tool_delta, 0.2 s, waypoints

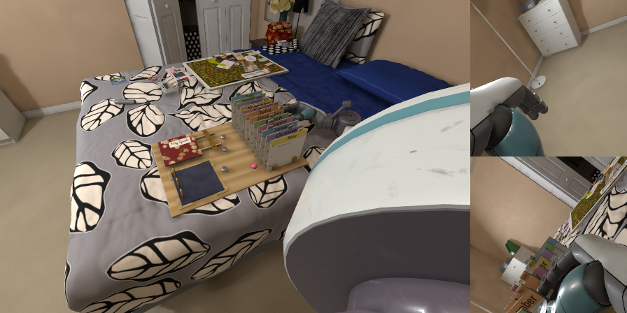R 193 481 713, -94 1 -34, -34 3 94, 4, tips 21 46 153, 34 70 155, 9 69 154. L -712 223 -62, 0 100 0, 87 0 -50, 119, tips 22 14 152, 30 -130 154, 6 -130 154. Base. Head -60 45. Camera 1297, 0 71 71, 100 0 0

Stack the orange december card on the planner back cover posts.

R500501502500500500496t500502500i500496500m500498500 L500500500 B500500500 E501500
